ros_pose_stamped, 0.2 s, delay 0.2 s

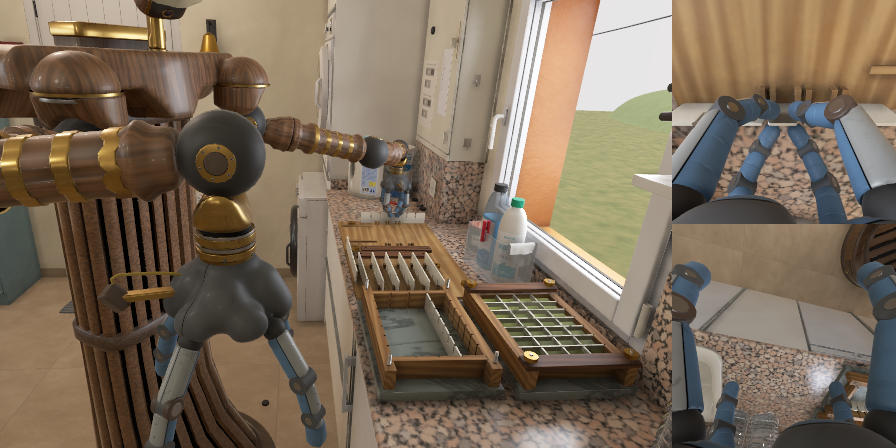R 615 -467 324, 0 0 -100, 0 100 0, 195, tips 0 -110 179, 109 0 179, 0 109 179, -109 0 179. L 304 998 60, 0 -1 -100, -23 -97 1, 22, tips 0 20 179, 20 0 178, 0 -21 179, -21 0 179. Base. Camera 895 -788 697, -41 84 -35, 89 45 4
right_pose: {position: {x: 0.6148, y: -0.4665, z: 0.3243}, orientation: {x: 0.000, y: -1.000, z: 0.001, w: 0.000}}
right_gripper: {position: 0.1954}
right_thumb: {thumb_x: 0.0000, thumb_y: -0.1096, thumb_z: 0.1789}
right_index: {index_x: 0.1094, index_y: 0.0000, index_z: 0.1790}
right_middle: {middle_x: 0.0000, middle_y: 0.1094, middle_z: 0.1790}
right_ring: {ring_x: -0.1094, ring_y: 0.0000, ring_z: 0.1790}
left_pose: {position: {x: 0.3037, y: 0.9980, z: 0.0604}, orientation: {x: 0.993, y: -0.116, z: 0.000, w: 0.003}}
left_gripper: {position: 0.0217}
left_thumb: {thumb_x: 0.0000, thumb_y: 0.0204, thumb_z: 0.1786}
left_index: {index_x: 0.0204, index_y: 0.0002, index_z: 0.1784}
left_middle: {middle_x: -0.0004, middle_y: -0.0209, middle_z: 0.1787}
left_ring: {ring_x: -0.0210, ring_y: -0.0005, ring_z: 0.1789}
base: {forward: 0.0000, left: 0.0000, turn_left: 0.000}

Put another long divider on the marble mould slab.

right_pose: {position: {x: 0.6153, y: -0.4667, z: 0.3239}, orientation: {x: 0.000, y: -1.000, z: 0.000, w: 0.000}}
left_pose: {position: {x: 0.3040, y: 0.9979, z: 0.0580}, orientation: {x: 0.993, y: -0.116, z: 0.000, w: 0.001}}
left_gripper: {position: 0.0215}
left_thumb: {thumb_x: 0.0000, thumb_y: 0.0203, thumb_z: 0.1783}
left_index: {index_x: 0.0196, index_y: 0.0002, index_z: 0.1785}
left_middle: {middle_x: 0.0000, middle_y: -0.0202, middle_z: 0.1785}
left_ring: {ring_x: -0.0196, ring_y: -0.0004, ring_z: 0.1789}
base: {forward: 0.0002, left: -0.0001, turn_left: 0.000}
